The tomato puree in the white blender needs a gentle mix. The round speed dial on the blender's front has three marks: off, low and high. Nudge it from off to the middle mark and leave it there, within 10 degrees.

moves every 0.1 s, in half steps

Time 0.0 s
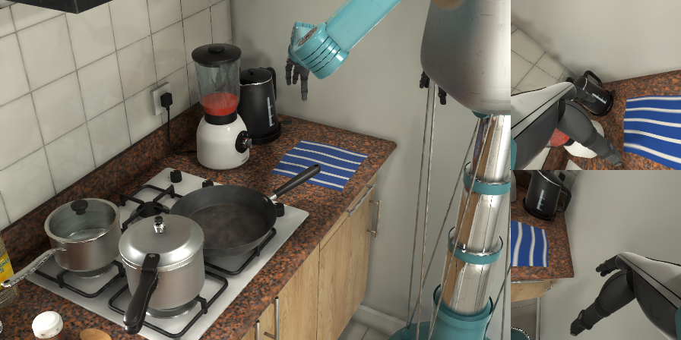C532 R621690655500600500476500597096t515488623i521606624m504606625e698646612 L524684656500600500524500403096t515512623i521394624m504394625e530620561

hold
R500504500 L500504500
R500516500e500516500 L500516500e500516500
R500530500e500532500 L500530500e500532500
R500542500e500542500 L500544500e500542500
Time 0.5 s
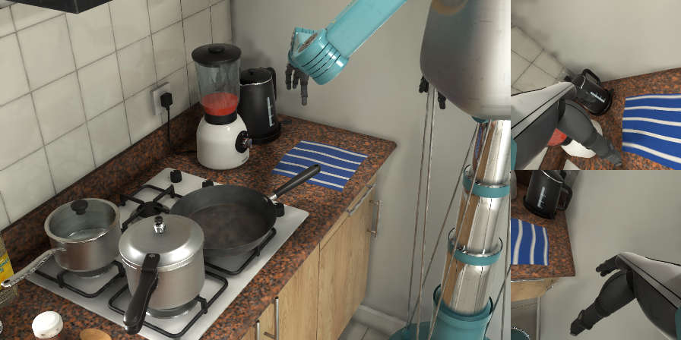C532 R621694655500600500476500597096t515488623i521606624m504606625e699649612 L524689656500600500524500403096t515512623i521394624m504394625e531623561

R500552500e500542500 L500552500e503546501
R500552500e500542500 L500552500e504546501
R500544500e500542500 L500544500e502544499
R500540500e500542500 L500540500e500542500
R500542500e500542500 L500542500e500542500
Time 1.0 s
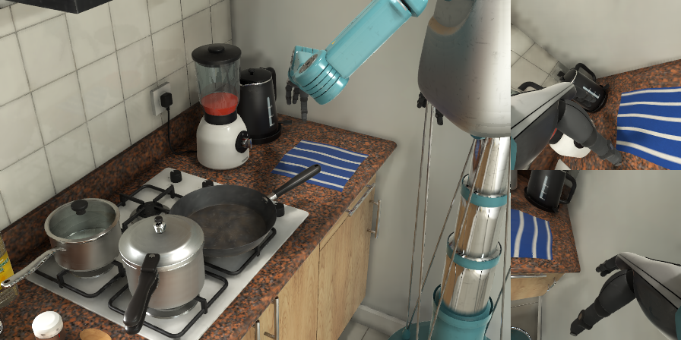C532 R621707655500600500476500597096t515488623i521606624m504606625e699661612 L524702656500600500524500403096t515512623i521394624m504394625e531635562

R500540500e500542500 L500540500e500540500
R500540500e500542500 L500540500e500540500
R500540500e500542500 L500540500e500540500
R500540500e500542500 L500542500e500542500
R500534500e500542500 L500534500e497538499
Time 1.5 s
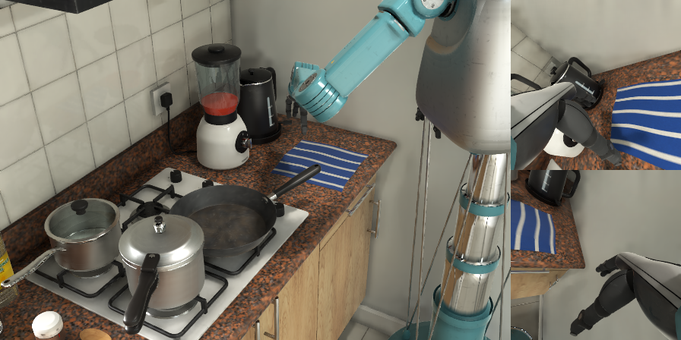C532 R621718655500600500476500597096t515488623i521606624m504606625e699672612 L524713656500600500524500403096t515512623i521394624m504394625e531646562

R500522500e501536502 L500522500e495528498
Le497512499
L500500500
hold
hold
hold
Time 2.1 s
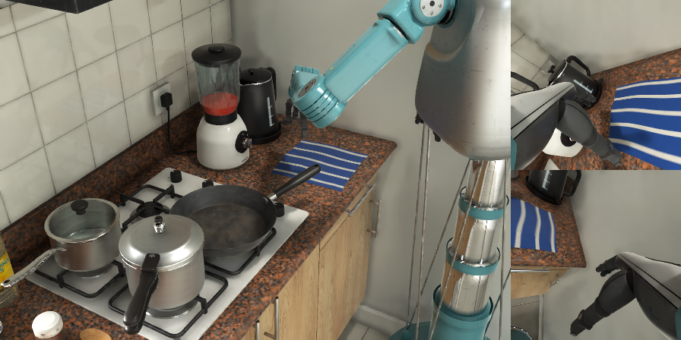C532 R621719655500600500476500597096t515488623i521606624m504606625e699676613 L524714655500600500524500403096t515512623i521394624m504394625e531650561

L488506502500510513500t500496501i500504501m500504500
L473512503501518527500t500490501i500510501m500510500
L465516503501522534500t500490501i500512501m500512500
L465518502501522534500t500488500i500512500m500512500
L465520502500524532500t500488500i500511500m500512500
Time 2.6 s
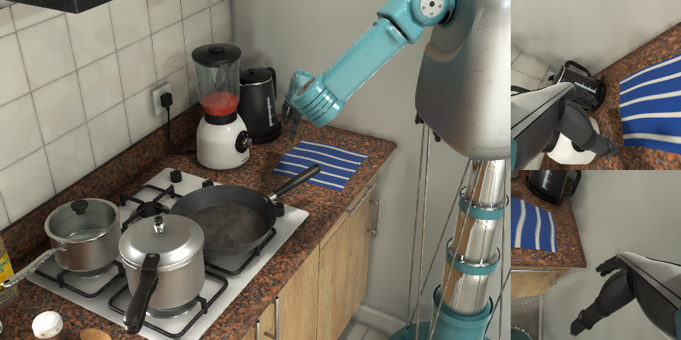C532 R621719655500600500476500597096t515488623i521606624m504606625e699676613 L518717656481598502511504401082t515502624i521406626m504405625e530649562

L465520503500524532500t500488500i500511500m500512500
L465518503501524534500t500487500i500511500m500512500
L466518505503522533500t500488500i500511500m500512500
L468520505502522531500t500496500i500503500m500501500
L470520504500524532500t501483497i500511498m500505498
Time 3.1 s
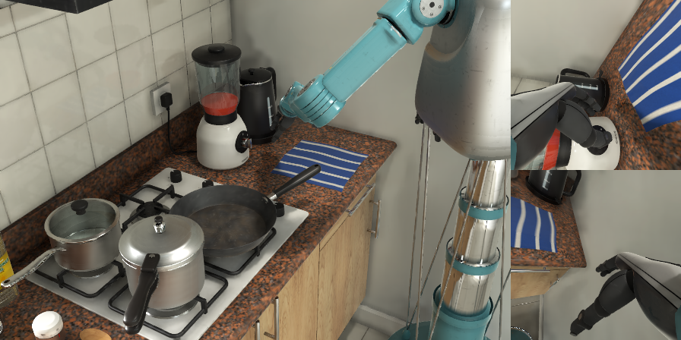C532 R621720655500600500476500597096t515488623i521606624m504606625e699676613 L506722658452587511486504401045t515483624i521423626m504423625e531650564

L470518504500524532500t500499500i500502500m500503500
L470518504502524531500t500494499i500506499m500504500
L470518506502524531500t499505501i500497501m500501501
L472520505500524532500
L472518505500524532500
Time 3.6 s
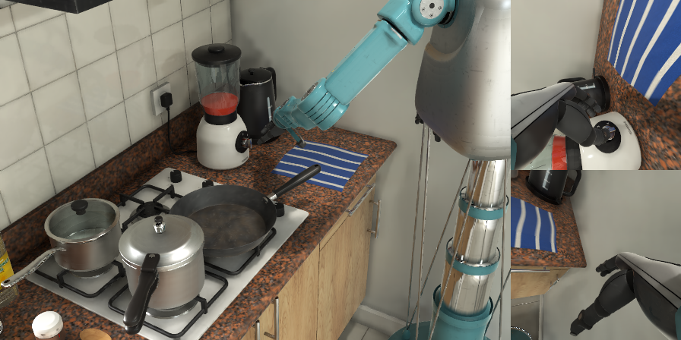C532 R621720655500600500476500597096t515488623i521606624m504606625e699676613 L498726659433570524464498407038t515479624i521427625m504426625e533654566

L474518505502524531500
L478516503502524531500
L484514501501522529500
L492506501502514518500
L498502501
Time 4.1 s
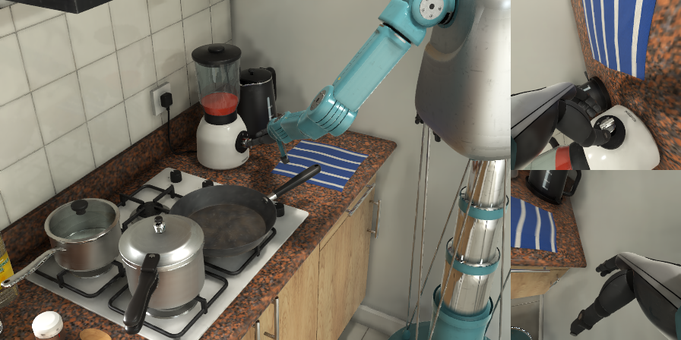C532 R621720655500600500476500597096t515488623i521606624m504606625e699676613 L492729661424551540448488416040t515480624i521426626m504426625e539659568

hold
L500500500500500500500
hold
L494502502500502500500
L487504505500504500500
L478508510
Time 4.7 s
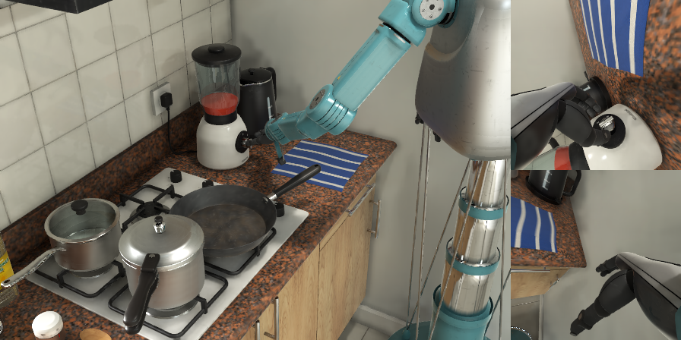C532 R621720655500600500476500597096t515488623i521606624m504606625e699676613 L490730662425551541446488417040t515480624i521426626m504426625e538659569

L475514513
L479514512
L486510507
hold
L498502501
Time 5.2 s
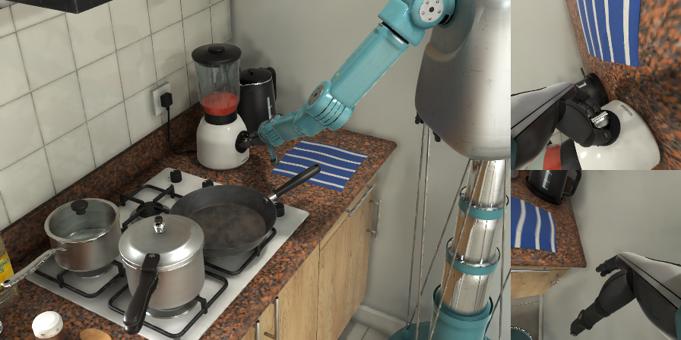C532 R621720655500600500476500597096t515488623i521606624m504606625e699676613 L486732664425551541446488417040t515480624i521426626m504426625e538659576

hold
Lt500495500i500506500m500505500
hold
Lt500495500i500506500m500505500
Lt500496500i500506500m500505500
Lt500496500i500506500m500505500
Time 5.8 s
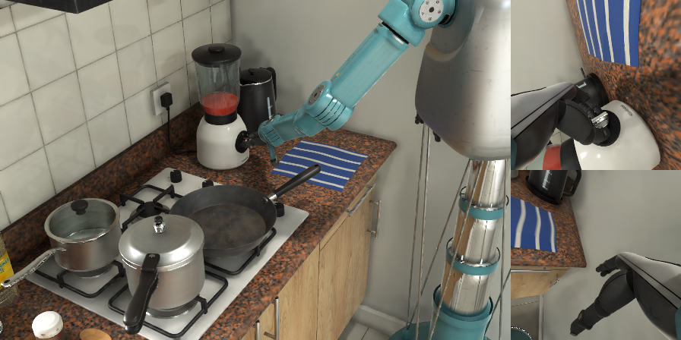C532 R621720655500600500476500597096t515488623i521606624m504606625e699676613 L486732664425551541446488417029t515476624i521432626m504432625e538659576

Lt500501500i500501499m500505500
Lt500499500i500503499m500501500
Lt501491498i500508498m500502499
R500500500 Lt501483496i499513497m500504498
Lt502479494i499516495m500506497
hold
Lm500506498
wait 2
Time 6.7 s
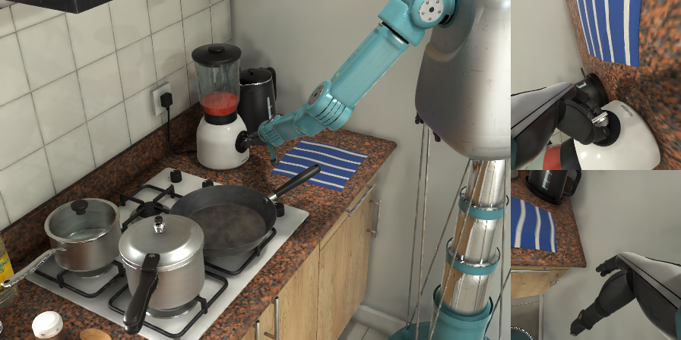C532 R621720655500600500476500597096t515488623i521606624m504606625e699676613 L486732664425551541446488417025t515474624i521434626m504435625e538659576

L501500502486502509500
L501500504472502518500
L501500504467502522500
L501500504465502522500
L501500502465502521500
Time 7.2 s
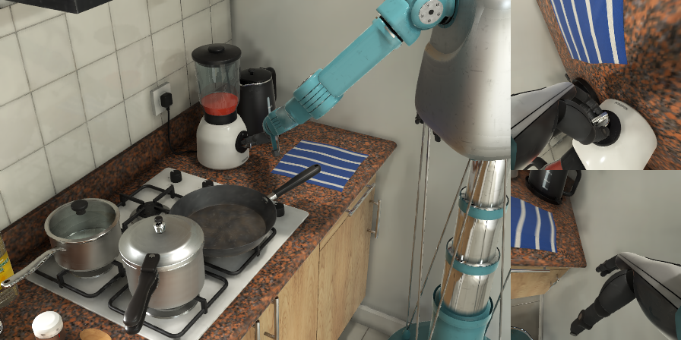C532 R621720655500600500476500597096t515488623i521606624m504606625e699676613 L486732664418547532448462423025t515474624i521434626m504435625e531653579

L501502502465502521500
L500502500465502522500
L500500500465502522500
L500500500467502520500
L500500500467502520500
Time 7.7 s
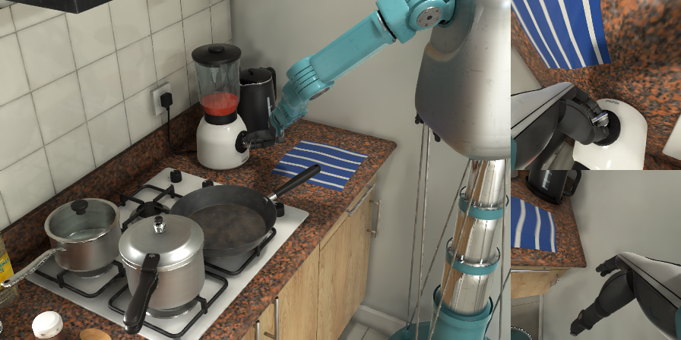C532 R621720655500600500476500597096t515488623i521606624m504606625e699676613 L487733664409537519459428444025t515474624i521433626m504435625e527648590

L500502500465502521500
L500502500465502522500
L500500500467502522500
L500500500469502521500
L498500501481500513500
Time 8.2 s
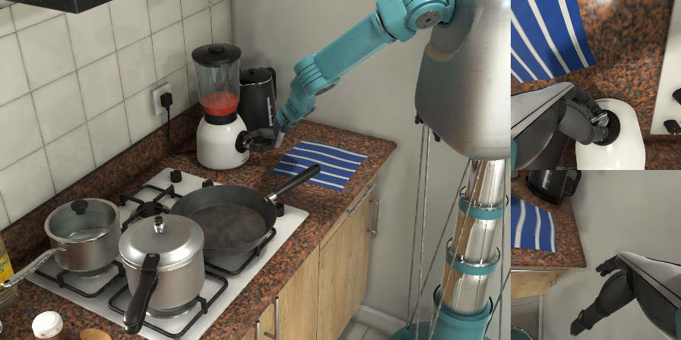C532 R621720655500600500476500597096t515488623i521606624m504606625e699676613 L487733664404525512472410467025t514473624i521433626m504434625e532650600

L497498499493500504500
hold
hold
hold
hold
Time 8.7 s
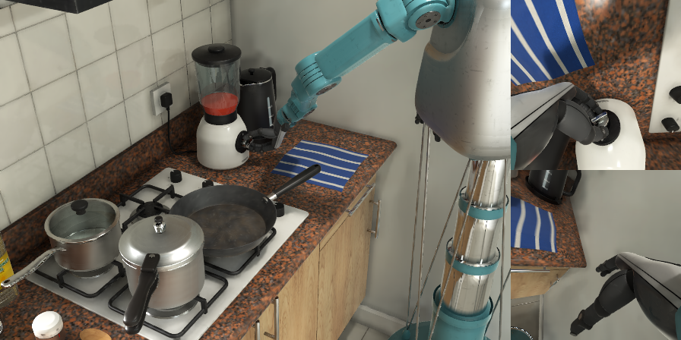C532 R621720655500600500476500597096t515488623i521606624m504606625e699676613 L487733664404524512474408471025t514473624i521433626m504434625e533650602

hold
hold
hold
Lt503485496i499514496m501505498
Lt501494499i500505499m500502499
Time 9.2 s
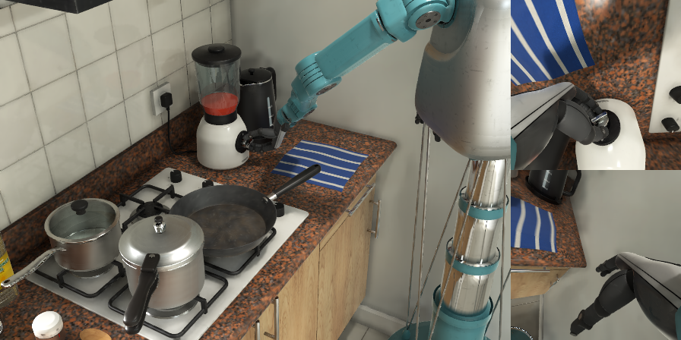C532 R621720655500600500476500597096t515488623i521606624m504606625e699676613 L487733664404524512474408471025t514473624i521433626m504434625e533650602

Lt500501500i500499500m500499500
Li500499500
Lt500502500i500499500m500499500
Lt500503500i500499500m500498500
Lt500504500i500498500m500497500
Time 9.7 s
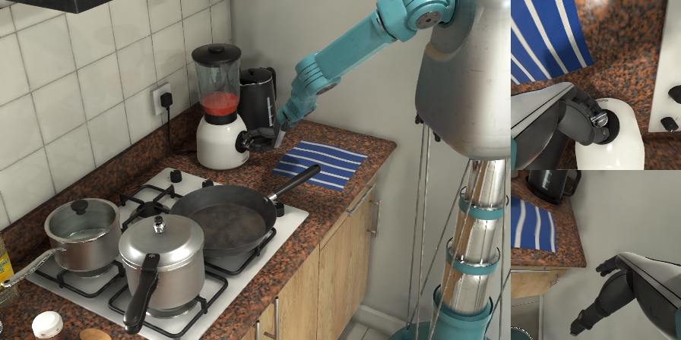C532 R621720655500600500476500597096t515488623i521606624m504606625e699676613 L486733664403523512474408471031t514476624i522429626m504430625e533650602

L500500500t500503500i500498499m500497500
hold
hold
L504500501t500502500i500497500m500498500
L515498499t501503500m500497500
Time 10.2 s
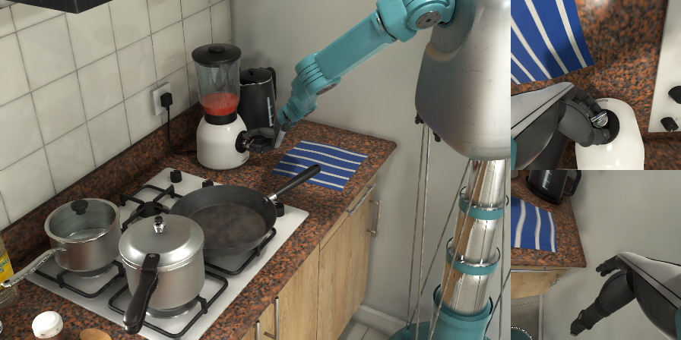C532 R621720655500600500476500597096t515488623i521606624m504606625e699676613 L487732664403523512474408470036t514478624i522427625m503428625e533650602

L528494497
L551486495t501505500i500497500m501496500
L571478492t501503500i499499500m501498500
L587470489t500505500i499496500m500495500
L591466488t500502500i500498500m500498500
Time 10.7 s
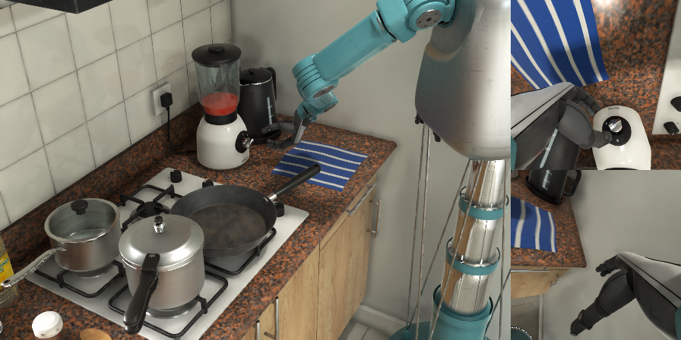C532 R621720655500600500476500597096t515488623i521606624m504606625e699676613 L502728662404524512474408470045t515483624i521423625m504423625e531650597

L582468491t500505500i500495500m500495500
L563474493i500496500
L537484496
hold
hold
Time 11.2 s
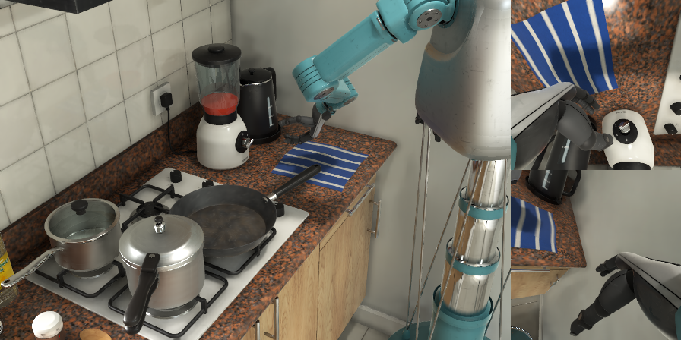C532 R621720655500600500476500597096t515488623i521606624m504606625e699676613 L515722661403523512474408470055t515488624i521418625m504418625e531650595

hold
hold
hold
hold
hold
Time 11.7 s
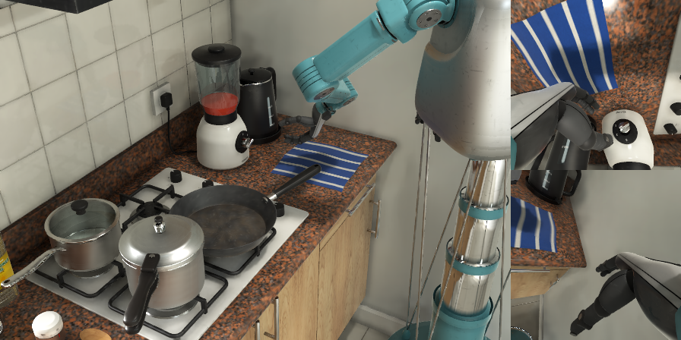C532 R621720655500600500476500597096t515488623i521606624m504606625e699676613 L515722661403523512474408470055t515488624i521418625m504418625e531651595

hold
hold
hold
hold
hold
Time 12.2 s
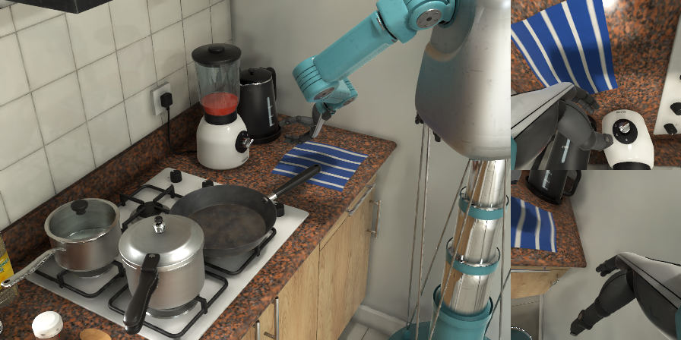C532 R621720655500600500476500597096t515488623i521606624m504606625e699676613 L515722661403523512474408470055t515488624i521418625m504418625e531651595

hold
hold
hold
hold
hold
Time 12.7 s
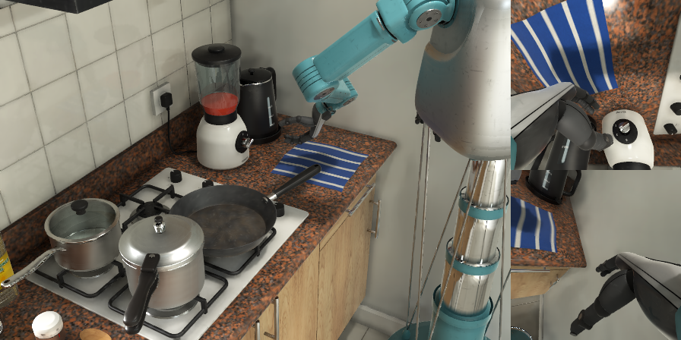C532 R621720655500600500476500597096t515488623i521606624m504606625e699676613 L515722661403523512474408470055t515488624i521418625m504418625e531651595

hold
hold
hold
hold
hold
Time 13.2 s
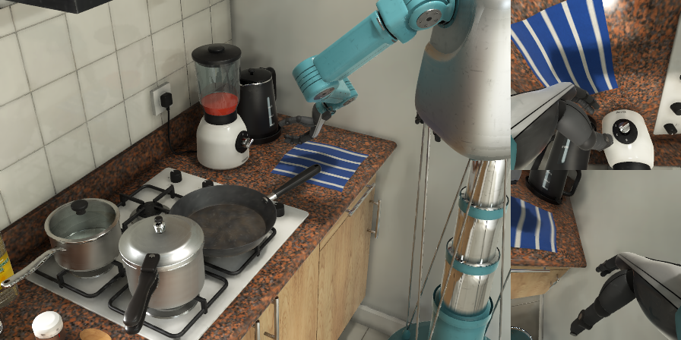C532 R621720655500600500476500597096t515488623i521606624m504606625e699676613 L515722661403523512474408470055t515488624i521418625m504418625e531651595

done
